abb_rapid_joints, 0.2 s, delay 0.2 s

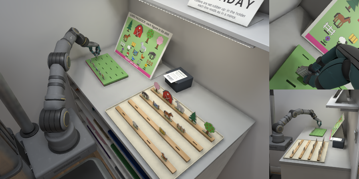R joints -54 51 3 49 -43 66 78, 481 439 66, 7 0 -100, 98 -16 7, 0, tips 14 33 104, 19 43 106, 4 45 105. Torso joints 455. Base. Camera 37 -617 769, 43 59 -68, 80 -59 -1
MoveAbsJ [-54.2,50.6,3.2,49.3,-43.1,66.2,78.5], vmax, fine, tool0;
g_MoveTo 0.0;
Set_thumb [13.8,32.7,104.2];
Set_index [18.9,42.8,105.7];
Set_middle [4.2,44.5,105.0];
Set_torso [454.9];
Set_base [0.0,0.0,0.0];

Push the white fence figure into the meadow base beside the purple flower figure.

MoveAbsJ [-55.1,53.3,3.2,46.0,-43.1,67.0,78.8], vmax, fine, tool0;
Set_thumb [16.1,45.8,99.2];
Set_index [16.9,32.8,101.7];
Set_middle [3.7,41.0,103.1];
Set_base [0.2,-0.1,0.0];
